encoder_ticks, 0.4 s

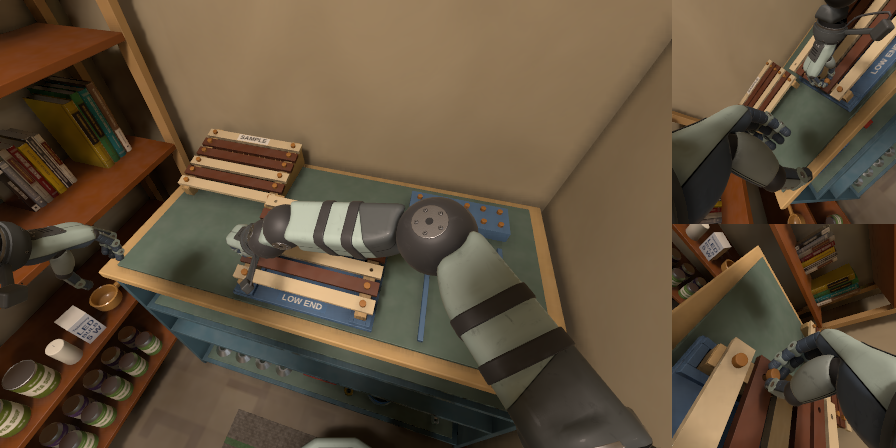R joints 98 -14 64 67 32 13 -69, 538 202 101, 26 -3 -96, 50 86 11, 6, tips 12 28 104, 21 48 105, 5 46 104, -9 36 47. L joints 170 17 -46 124 -32 -18 -53, 396 380 257, 1 -1 -100, -94 34 -1, 45, tips 13 -11 104, 18 -68 105, 3 -68 106, -11 -68 102. Torso joints 740. Base. Head 0 49. Camera 130 2 670, 66 0 -75, 0 -100 0
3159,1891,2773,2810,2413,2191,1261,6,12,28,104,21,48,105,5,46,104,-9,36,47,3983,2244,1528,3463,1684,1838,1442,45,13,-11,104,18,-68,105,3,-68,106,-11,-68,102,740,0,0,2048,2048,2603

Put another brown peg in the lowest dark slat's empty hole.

3180,1892,2785,2827,2434,2187,1277,8,12,27,104,21,49,105,5,47,104,-9,36,47,3987,2242,1526,3466,1683,1837,1441,45,13,-10,104,18,-68,105,3,-68,106,-11,-68,102,740,0,0,2048,2047,2601
